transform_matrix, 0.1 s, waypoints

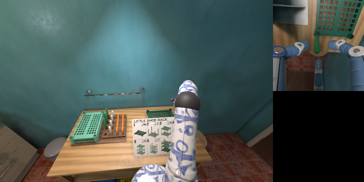R 564 -272 256, 3 -2 -100, 90 -43 4, 45, tips 0 -31 147, 26 15 146, -26 15 146. Base. Camera 28 144 826, 83 -7 -56, -8 -100 0
matrix: 0.435 0.900 0.033 0.564 0.901 -0.434 -0.018 -0.272 -0.002 0.038 -0.999 0.256; gripper: 0.045; thumb: 0.000 -0.031 0.147; index: 0.026 0.015 0.146; middle: -0.026 0.015 0.146
base: 0.000 0.000 0.000

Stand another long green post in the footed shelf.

matrix: 0.393 0.919 0.031 0.566 0.919 -0.393 -0.015 -0.196 -0.002 0.034 -0.999 0.259; thumb: 0.000 -0.030 0.146
base: 0.000 0.000 -0.001
